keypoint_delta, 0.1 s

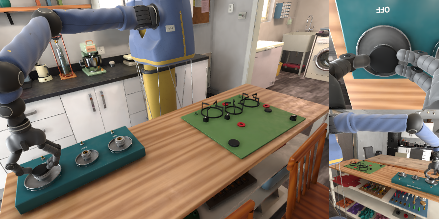R -503 486 503, -2 100 0, 88 2 47, 46, tips 0 -37 161, 15 31 161, -15 32 161. Base. Camera 584, -3 47 88, 100 7 0

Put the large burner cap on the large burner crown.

R500496499496500499504501503t500497504i500503500m500503500 B500500500
